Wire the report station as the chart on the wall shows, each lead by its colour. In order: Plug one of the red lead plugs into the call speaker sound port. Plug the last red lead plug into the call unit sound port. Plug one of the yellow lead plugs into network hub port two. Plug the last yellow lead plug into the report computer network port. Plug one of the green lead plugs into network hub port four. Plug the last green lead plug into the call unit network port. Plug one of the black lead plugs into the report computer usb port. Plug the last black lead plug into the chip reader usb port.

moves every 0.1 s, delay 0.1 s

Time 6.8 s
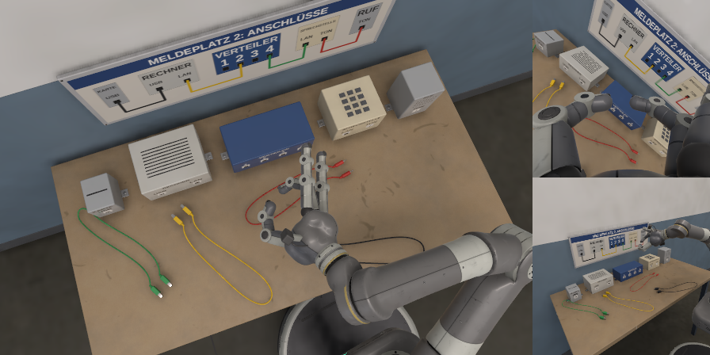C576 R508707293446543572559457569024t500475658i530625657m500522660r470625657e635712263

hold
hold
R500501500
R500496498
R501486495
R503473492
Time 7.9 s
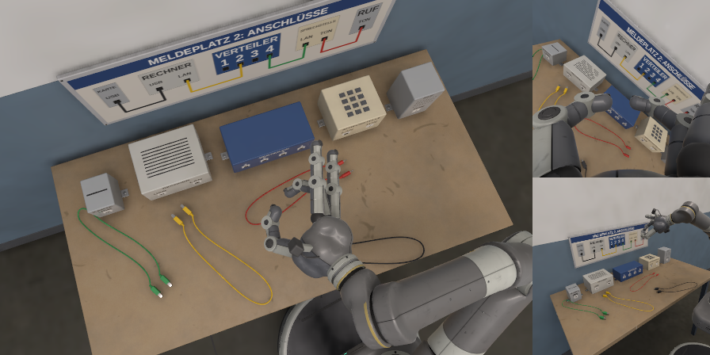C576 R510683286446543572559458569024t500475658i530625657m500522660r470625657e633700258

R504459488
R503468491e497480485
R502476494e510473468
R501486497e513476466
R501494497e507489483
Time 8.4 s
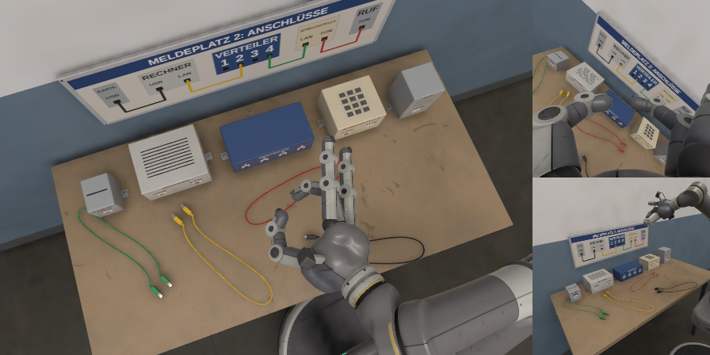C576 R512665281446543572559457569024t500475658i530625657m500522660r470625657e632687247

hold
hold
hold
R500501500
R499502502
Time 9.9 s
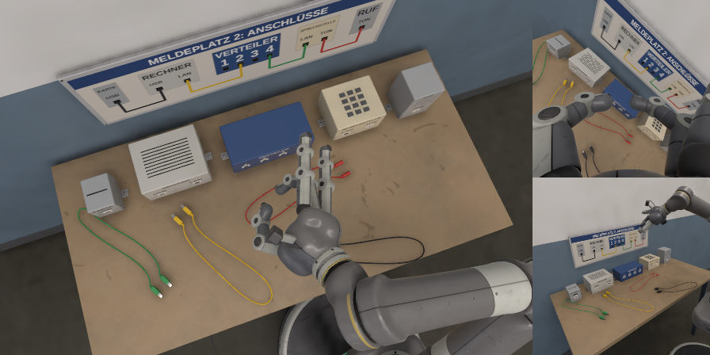C576 R505679287454557568557461572024t500475658i530625657m500522660r470625657e627681245

R491529510493503494500
R492531511493504494500
R492532511492504493500e484493500
R493532511492504493500e483492500
R495532511493505493500e483493501
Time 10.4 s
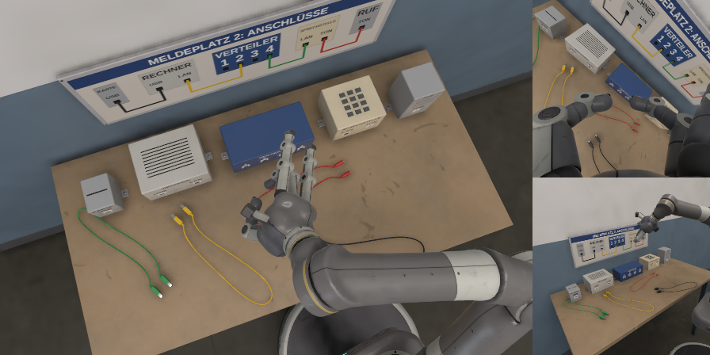C576 R501695292465570562557464574024t500475658i530625657m500522660r470625657e619678247

R497533512493505493500e482493501
R499533512493506493500e481493500
R501533512493507493500e480493499
R503531512493508493500e480493498
R505529512494508493500e480493497
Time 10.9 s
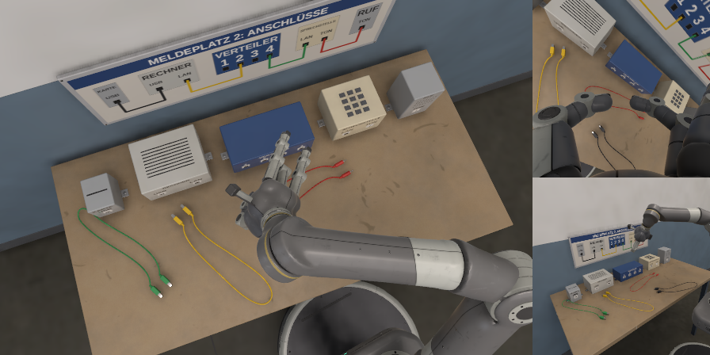C576 R500715299484583554561466571024t500475658i530625657m500522660r470625657e608674247

R507527512495508493500e480493497
R508525512495508492500e479493496
R507523511496506492500e478493495
R504521507498503491500e477493495
R501519504499500489500e474493495
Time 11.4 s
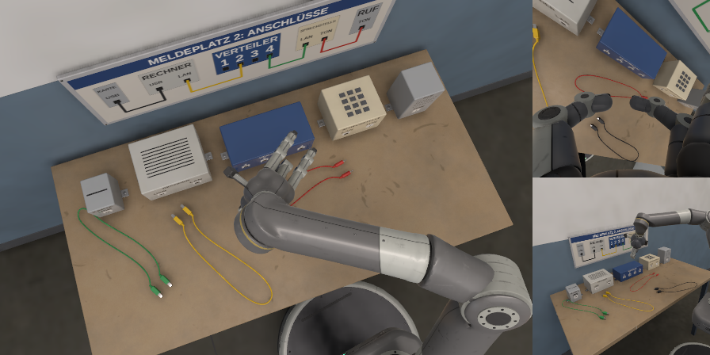C576 R504730306504588547565463566024t500475658i530625657m500522660r470625657e597670245

R499517503499498488500e473494494
R500515503499497489500e474495493
R504513504499500490500e477495493
R508510506499504492500e478496493
R510508507499506494500e481497493
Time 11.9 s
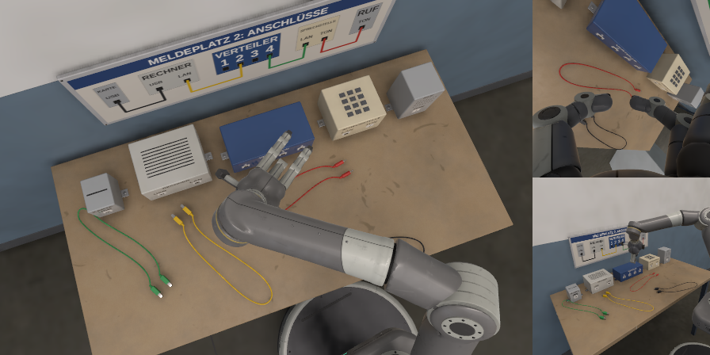C576 R505738308521587545556451567024t500475658i530625657m500522660r470625657e583667241

R512506508499507495500e483498493
R513503508500508495500e483497493
R513501508501509496500e484497492
R515499509501511498500e486498492
R519498510501514500500e488499494
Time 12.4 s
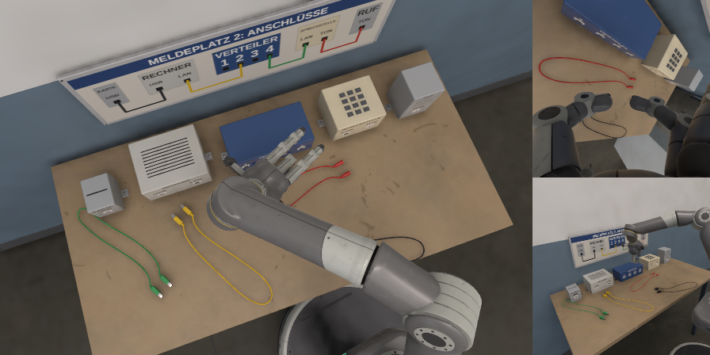C576 R512741312535585540561447558024t500475658i530625657m500522660r470625657e573666237

R523498512501519502500e491499497
R527499514502525505500e494501501
R530500516503530508500e497502503
R531500516503532509500e498503504
R530498515504531508500e498503504
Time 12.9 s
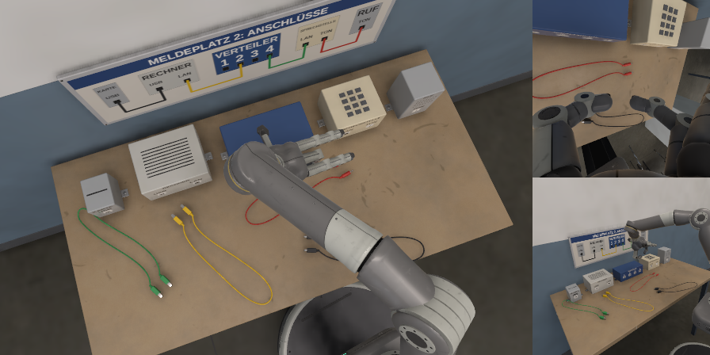C576 R525740319542587527583451528024t500475658i530625657m500522660r470625657e570666236

R528496514504530507500e499503504
R526495513505529507500e499503504
R524494512505528507500e500502503
R522493511505526506500e500502503
R520492510505524505500e500502503
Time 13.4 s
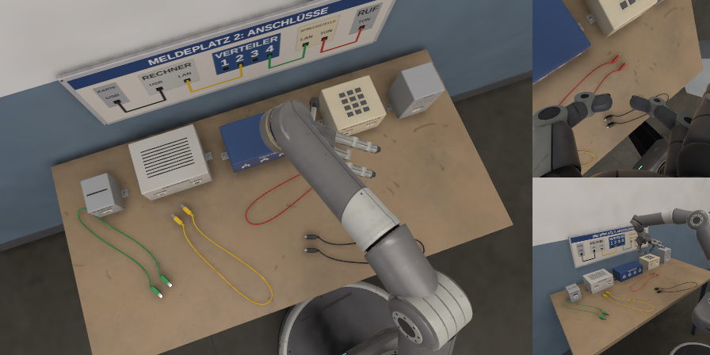C576 R541738327538592509589466468024t500475658i530625657m500522660r470625657e569668238

R518492509505523505500e500502503
R516492509505521505500e499502502
R515491509505519504500e499502502
R514491508504517503500e500501502
R512492506504516503500e500501502
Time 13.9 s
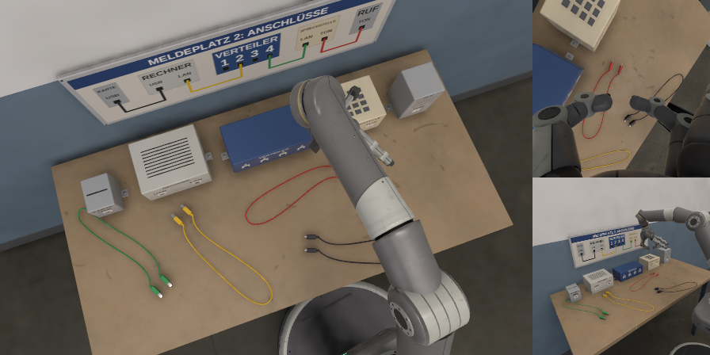C576 R550733332532595503570478432024t500475658i530625657m500522660r470625657e569669240

R510493505504514503500e500501501
R509493505503512503500e500501501
R508493505503510502500e499500501
R506495504502508502500e500500501
R504496502502507501500e500500501
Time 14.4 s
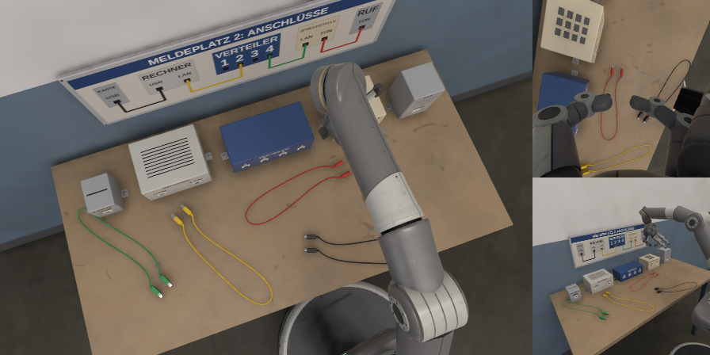C576 R555729335527596501553486416024t500475658i530625657m500522660r470625657e569669241

R504497502502505501500
R502497501501503501500
hold
R501500500
hold
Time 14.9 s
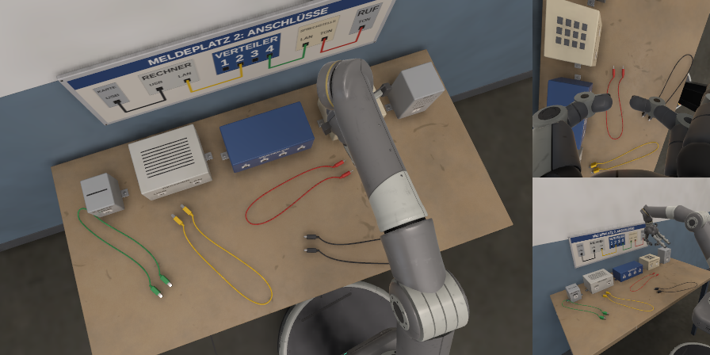C576 R556728335526597501547489413024t500475658i530625657m500522660r470625657e569669241

hold
hold
R499512500
R500525500
R500537501
R500544500
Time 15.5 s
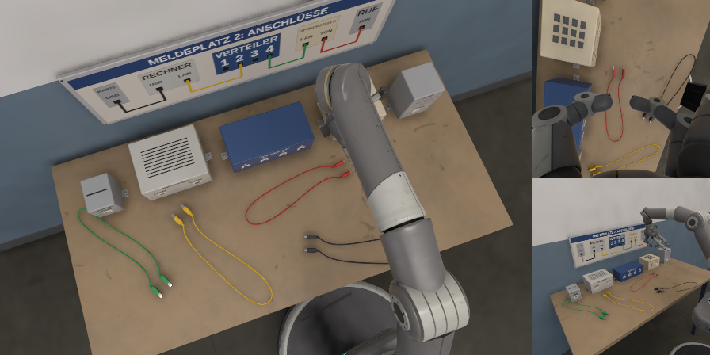C576 R556733335526597501548488413024t500475658i530625657m500522660r470625657e569669241

R499549500
R500550500
R500551500
R500551500
R500549500
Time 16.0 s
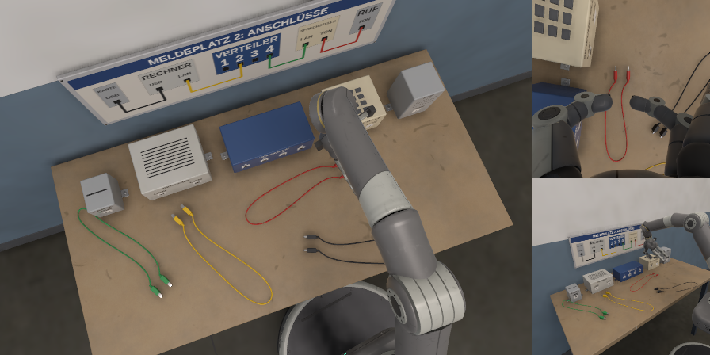C576 R556760335526596501547488413024t500475658i530625657m500522660r470625657e569671244

R500546499
R500538499
R499529500e501507508
R500515500
R501505500
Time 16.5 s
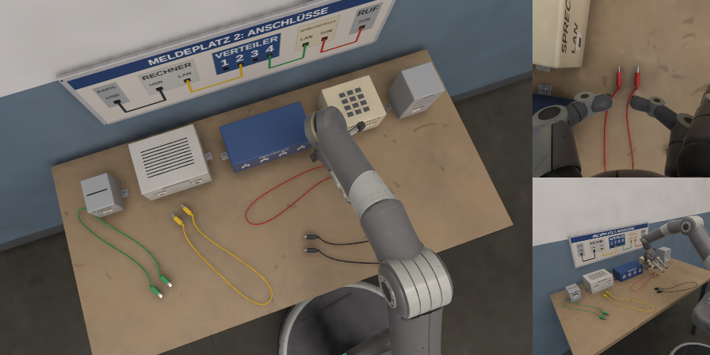C576 R556783335526597501547488413024t500475658i530625657m500522660r470625657e567676249

hold
hold
R504511500
R508522500
R509527501500499500500
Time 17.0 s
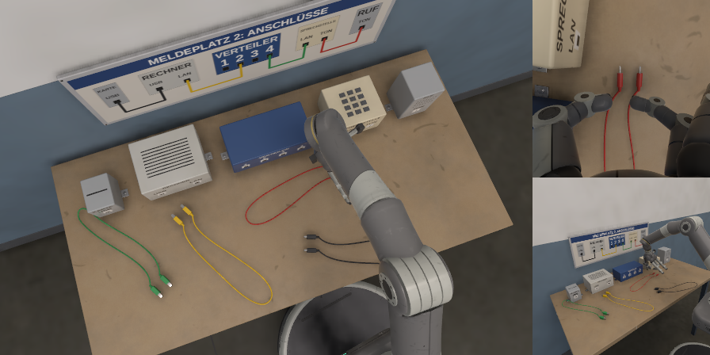C576 R557786335526597501548489413024t500475658i530625657m500522660r470625657e567677250

R508526501
R505521500
R502514500
R500506500
hold
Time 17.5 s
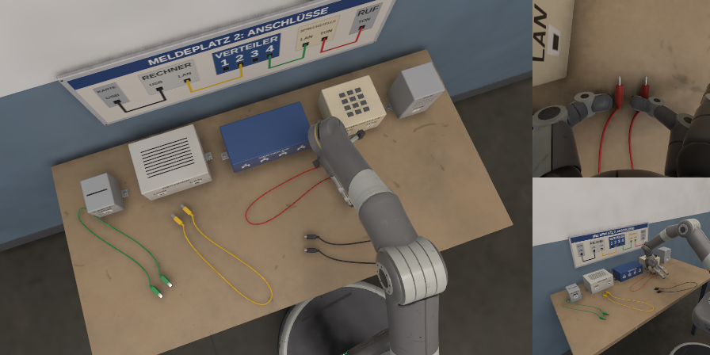C576 R560798336526597501548488413024t500475658i530625657m500522660r470625657e567680254

hold
hold
hold
Rt500505500m500495500
hold
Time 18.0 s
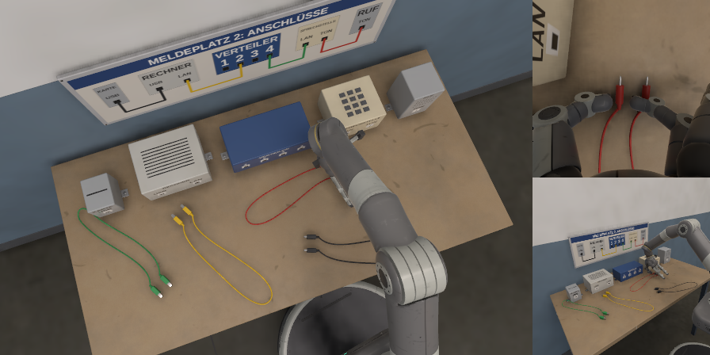C576 R560798336526597502548489413023t500476657i530625657m500522660r470625657e567681254

hold
Rt500503500m500496500
Rt500503501m500496501
Rm500496500
Rt500503500m500495500
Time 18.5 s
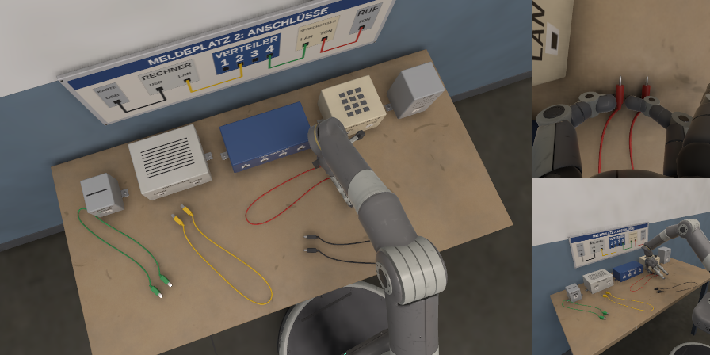C576 R560799336526597502548489413011t500481657i530625657m500516660r470625657e567681254

Rt500504500m500495500
Rt500504500m500495500
Rt500501499m500496498
Rt500501498i500498502m500496497r500498502
Rt500503498i500497503m500494497r500497503
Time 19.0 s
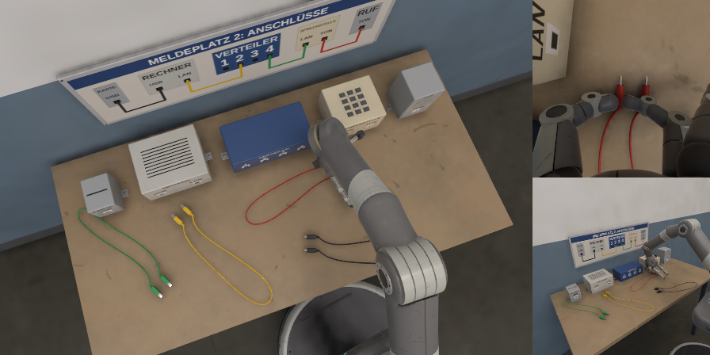C576 R560798336526597502548489413004t500483658i530625657m500511660r470625657e567680254

hold
Ri500497502r500497502
Rt500505498i500498502m500493497r500498502
R500499500i500497502m500493496r500497502
R500495500i500495504m500492496r500495504
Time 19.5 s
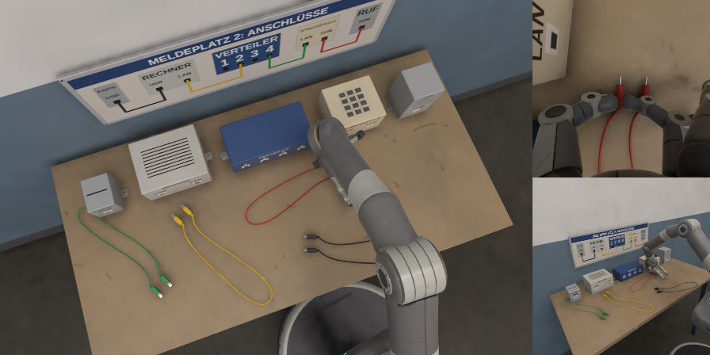C576 R560798336526597502548488413004t500483658i530620661m500511660r470620661e567681254

R501490499t500506497i500496503m500491495r500496503
R501485498i500494504m500490495r500494504
R501481496t500507496i500493505m500489494r500493505
R502478494i500492505r500492505e506488489
R502481494t500508496i500492505m500488493r500492505e506490491
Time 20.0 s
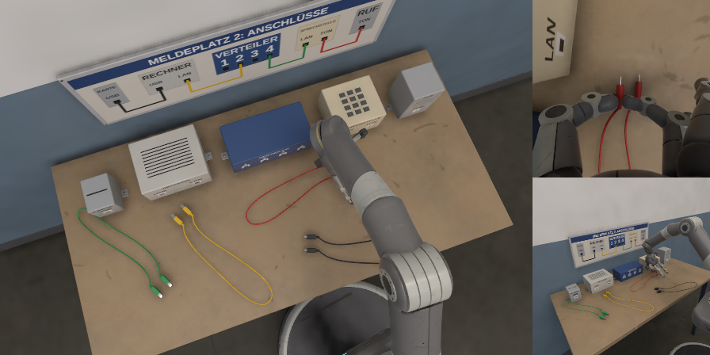C576 R560791334526597502548489413004t500484658i530612667m500511660r470612667e568677251

Ri500492505m500487493r500492505
R500498500i500492505r500492505
Ri500492504r500492504
hold
R504498500501498500500i500496502r500496502
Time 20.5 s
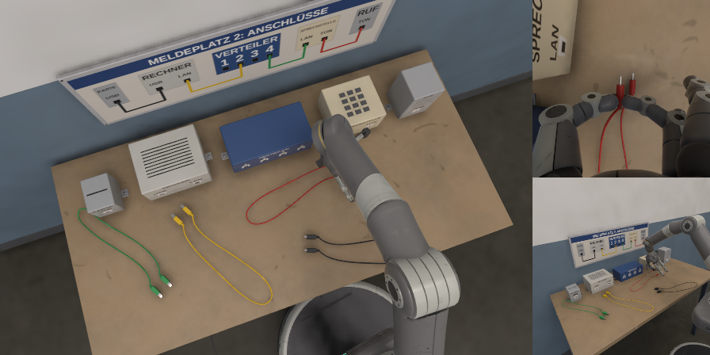C576 R561787333526597502548489413004t500484658i530601674m500511661r470601674e570675249

R511495501502494500500i500496502r500496502
R520490501502490501500
R527487501503486501500t500509495m500486492
R532485502503483502500t500511494m500484490
R534484502504482502500t500512493m500481488
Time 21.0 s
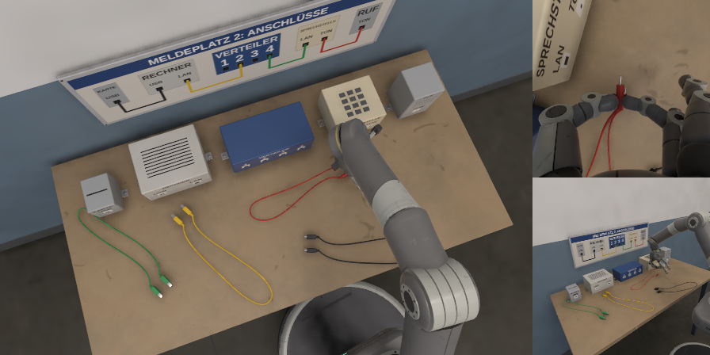C576 R570783334524597510563493423004t500484658i530595676m500511661r470595676e574670244

R536485503504482501500t500513492m500480487
R535486504504482501500t500514492i500501499m500479486r500501499
R534488506504482502500i500503499m500478486r500503499
R534491507504482502500t500515491i500504498m500477485r500504498
R534495508504482502500m500477484
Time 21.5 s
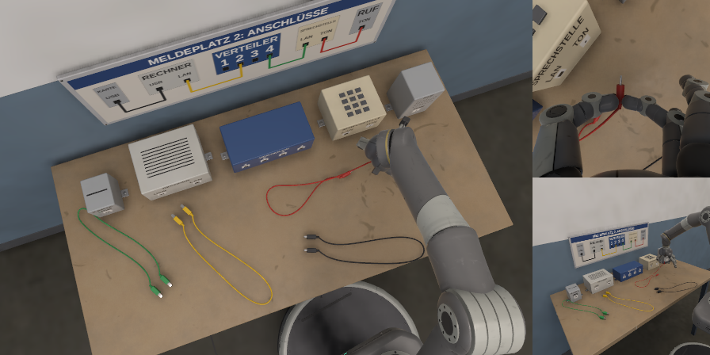C576 R589776337515596524586500449004t500484659i530597676m500511661r470597675e586663234

R534498510504482502500t500515490m500476483e527500495
R533501512504481502500e530503499
R533503514504481501500t500516489i500499501m500475482r500499501e531506502
R532506515504482501500e532509506
R531509517504482502500t500517489i500497501m500474481r500497501
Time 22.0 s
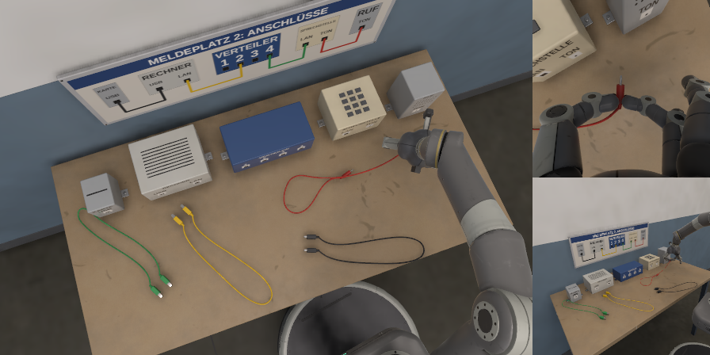C576 R607776344502594534598504483004t500484659i530598675m500511661r470598675e601664233

R531512519505482502500
R531515520505481502500
R530515520504482502500
R529515519504483502500
R524513517504485502500
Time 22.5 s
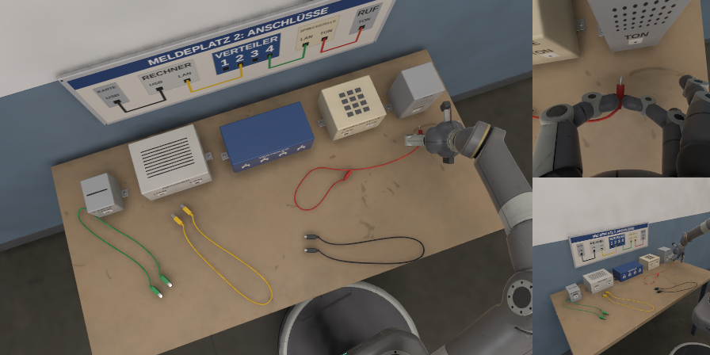C576 R623783355486591538598507518004t500484659i530595676m500511661r470595676e621674240

R519510513503488502500
R512507508502492501500
R505503503
R500500501501500500500t500516490i500498501m500475483r500498501
Rt500512492i500496502m500480487r500496502
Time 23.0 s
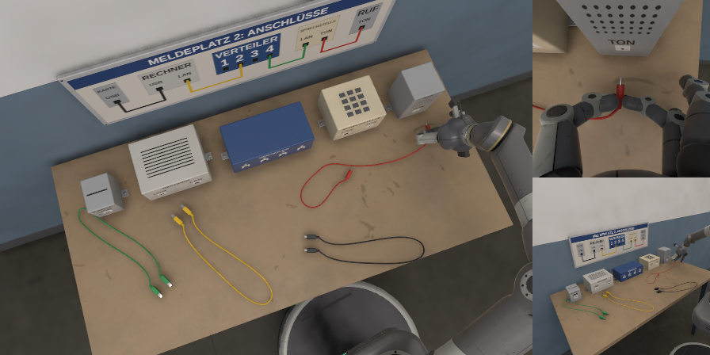C576 R630787360478589539594508534004t500484659i530595676m500511661r470595676e634684244

Rt500509494i500495502m500485491r500495502
Rt500508495i500498501m500486492r500498501
Ri500501500r500501500
R499500500
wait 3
R499502502496499499500
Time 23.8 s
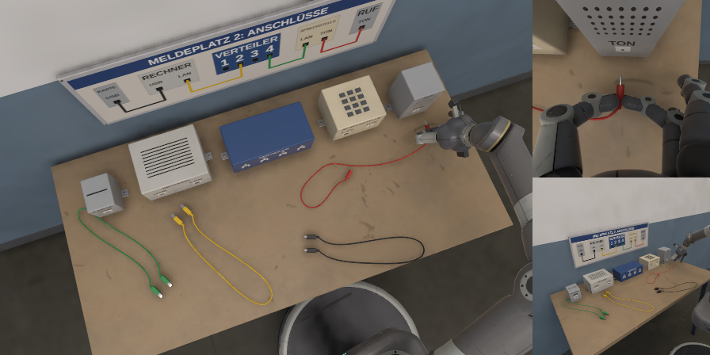C576 R630787360478589539594508533004t500484659i530593677m500511661r470593677e633684244

R498503505492499498500
R497505508489499497500t500509494i500501499m500485491r500501499
R497505509488499497500t500508495m500486492
R497505510489499497500t500510494m500484490
R496504511491499497500t500512493m500481488
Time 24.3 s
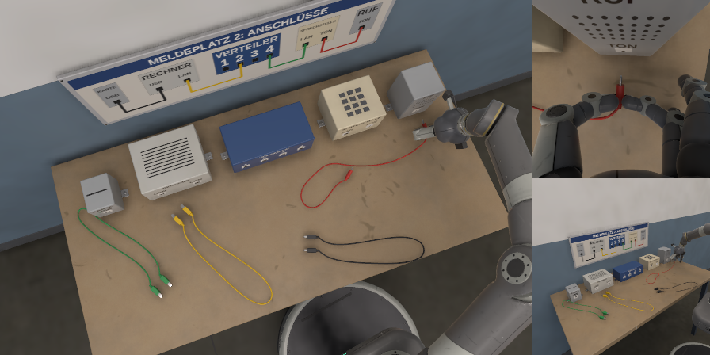C576 R629789363481595525594510533004t500484659i530594677m500511661r470594677e628690253

R495502511495499498500t500513492m500479486
R496501511t500515491m500477484
R497500510t500512493i500498501m500481488r500498501
R497501510t500508495i500497501m500486492r500497501
R497500507500500500500i500499501r500499501
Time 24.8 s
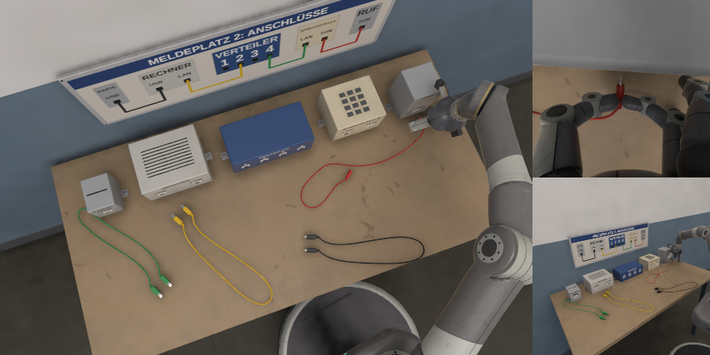C576 R627790368483597517594510534004t500484659i530594676m500511661r470594676e623698262

R498500504
R500500503i500501500r500501500
R499500503
hold
R499499501
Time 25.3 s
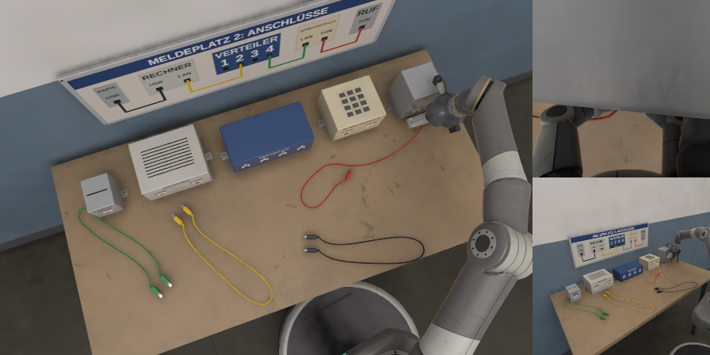C576 R626790371483597517594510534004t500484659i530593677m500511661r470593677e622701264

R499499501
R499499502
hold
Rt500510494i500501499m500484490r500501499
Rt500512493m500481488
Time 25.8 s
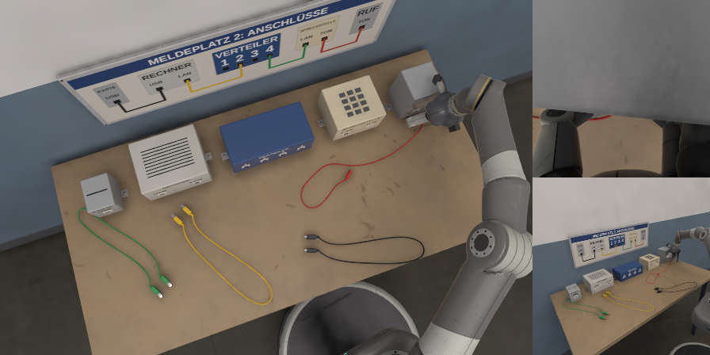C576 R626790372483597517594510533004t500484659i530594677m500511661r470594677e622702265

Rt500513492m500479486
Rt500515490m500476483
R499500501t500517489m500473481
R499499502
R498499503
R498499503
R498499504
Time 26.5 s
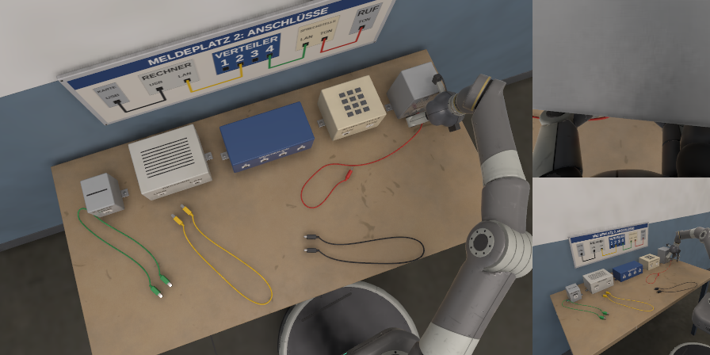C576 R626790372483597517594510533003t500484659i530594676m500511661r470594676e622702265

hold
hold
hold
hold
R499500502500500500500t500509495m500485491
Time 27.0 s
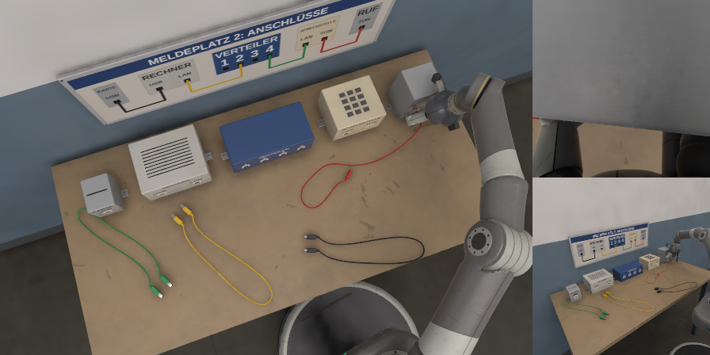C576 R626790372483597517594510533003t500484659i530594676m500511661r470594676e622703265

Rt500500501m500499500
Rt500498500m500501500
R499499501t500497500m500503500
Rt500496500m500504500
Rt500493499i500509496m500510499r500509496
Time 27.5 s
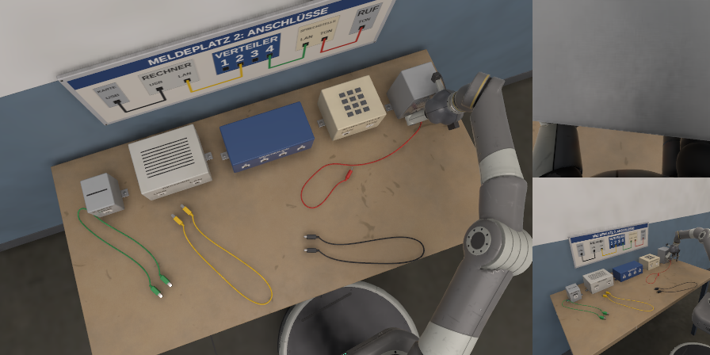C576 R625790373483597517594510534007t500482659i530594676m500513661r470594676e621703266

Ri500516491m500509499r500516491
Ri500517491r500517491
Ri500516490r500516490
Ri500513491r500513491
Ri500511491r500511491
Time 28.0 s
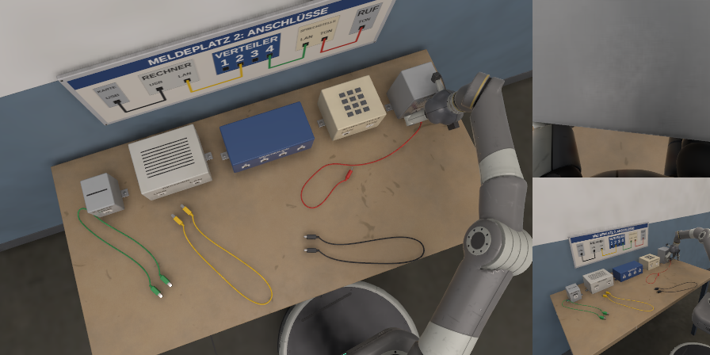C576 R625790373483597517594510534022t500476658i530615665m500522660r470615665e621703266

hold
Ri500505496r500505496
hold
hold
R501501498504500501500t500501500
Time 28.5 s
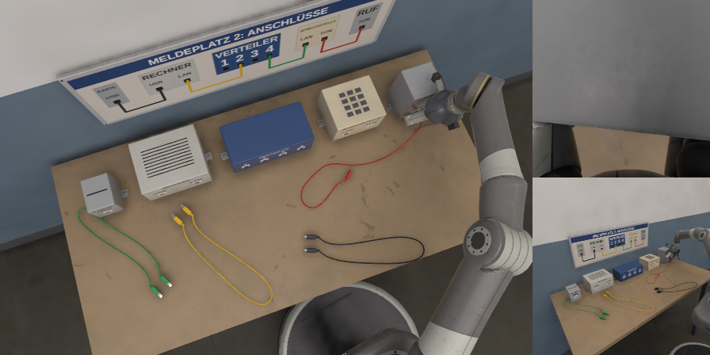C576 R625790373483597517594510533023t500476658i530625657m500522660r470625657e621703266

R501502495508501503500e517483481
R503503492512501504500
R503503492514502505500
R502503493513502505500
R501502494510501504500
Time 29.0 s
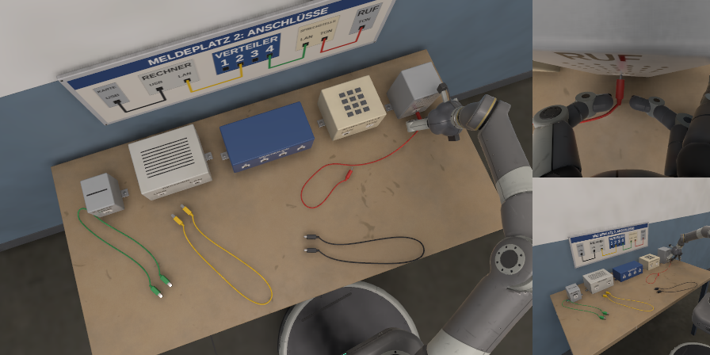C576 R626791370478591534594510533022t500476658i530625657m500522660r470625657e630695256

R501501497506501502500
hold
hold
hold
hold
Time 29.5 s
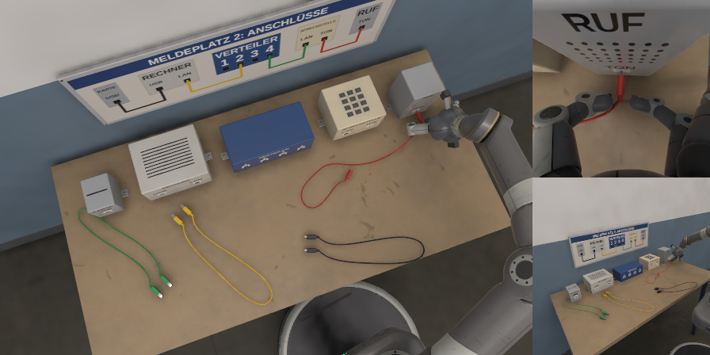C576 R627792370476588541594510533022t500476658i530625657m500522660r470625657e634692251

hold
hold
R501501500
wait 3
Rt500504500m500495500
Rt500505500
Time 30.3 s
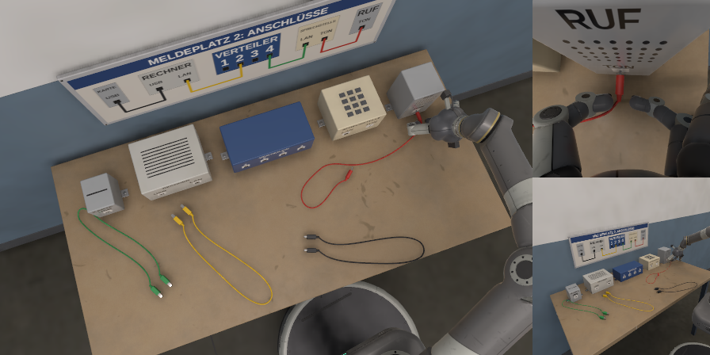C576 R627792370476588541594510533022t500476658i530625657m500522660r470625657e634692251

Rm500495500
Rt500504500m500495500
Rm500495500
R500500500t500503500m500495500
Rt500504500m500495500
